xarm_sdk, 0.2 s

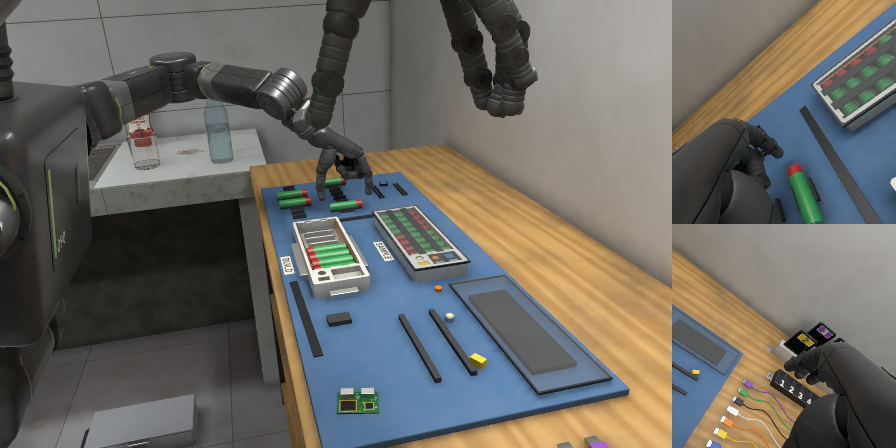R 445 -339 338, 0 0 -100, 100 0 0, 96, tips 15 -12 123, 21 106 124, 4 106 125, -13 107 122, -28 104 102. L 530 261 49, 0 0 -100, -100 0 0, 54, tips 15 0 124, 15 -94 126, 6 -44 74, -10 -40 66, -22 -39 59. Base. Camera 330 -665 407, 17 90 -41, 98 -21 -5
right.set_servo_cartesian([444.8, -338.9, 338.5, -179.9, -0.1, 89.9])
right.set_gripper_position(850)
right.move_thumb(15.0, -12.0, 123.1)
right.move_index(21.1, 105.6, 124.2)
right.move_middle(4.0, 106.3, 125.3)
right.move_ring(-12.5, 106.7, 121.6)
right.move_little(-28.1, 104.4, 102.2)
left.set_servo_cartesian([530.1, 261.5, 49.2, 180.0, 0.2, -90.2])
left.set_gripper_position(478)
left.move_thumb(14.7, 0.1, 124.4)
left.move_index(15.2, -93.9, 125.6)
left.move_middle(6.3, -43.8, 74.1)
left.move_ring(-10.0, -40.2, 66.1)
left.move_little(-21.6, -39.3, 59.2)
base.move(0.0, 0.0, 0.0)

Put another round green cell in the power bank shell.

right.set_servo_cartesian([445.0, -339.0, 338.5, -179.9, -0.1, 90.0])
right.move_thumb(14.9, -12.0, 123.1)
left.set_servo_cartesian([531.6, 260.3, 37.1, 180.1, 0.2, -90.1])
left.set_gripper_position(420)
left.move_thumb(14.7, -4.9, 124.4)
left.move_index(15.2, -89.9, 125.6)
left.move_middle(6.3, -43.8, 74.2)
left.move_ring(-10.0, -40.3, 66.1)
left.move_little(-21.1, -39.1, 58.6)
